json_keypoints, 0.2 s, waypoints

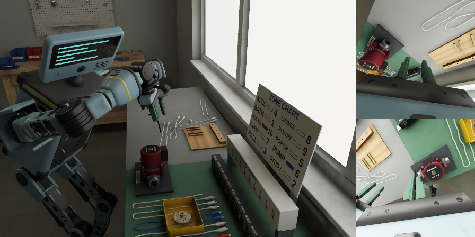R 508 5 265, 12 19 -97, 20 -97 -17, 4. L 446 192 199, 32 -15 -94, 42 91 0, 30. Base. Camera 997 -986 737, -33 85 -40, 94 35 -4
{"right": {"points": [494.1, -18.2, 382.0, 505.9, 16.8, 267.2, 510.8, -6.7, 263.1]}, "left": {"points": [407.8, 209.5, 311.7, 456.4, 214.3, 199.3, 435.1, 168.8, 199.3]}, "base": [0.0, 0.0, 0.000]}

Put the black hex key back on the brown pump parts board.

{"right": {"points": [488.2, -32.7, 377.7, 499.3, 5.6, 264.1, 511.3, -10.5, 261.7]}, "left": {"points": [408.0, 209.4, 311.6, 456.6, 214.3, 199.1, 435.3, 168.8, 199.2]}, "base": [0.0, -0.1, 0.000]}
